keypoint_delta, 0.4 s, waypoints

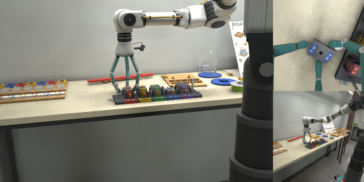R -53 326 1204, 0 100 0, -8 0 -100, 52, tips 0 -33 200, 28 16 200, -28 16 200. Base. Camera 342, -1 27 96, 100 3 0

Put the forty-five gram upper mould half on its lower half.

R500500501498499493500499508t500506500i494497500m505497500 B500500500
